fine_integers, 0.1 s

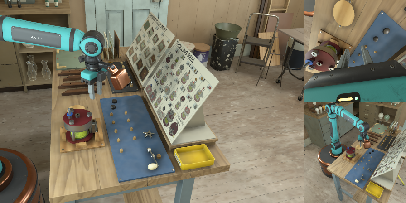R 547 -329 118, -1 0 -100, 92 39 -1, 35. Camera 114 -1252 742, 53 65 -54, 80 -60 6
54711,-32948,11832,-17336,-26144,139,3543

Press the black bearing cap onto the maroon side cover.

60361,-30202,8681,-15498,-27339,48,3543
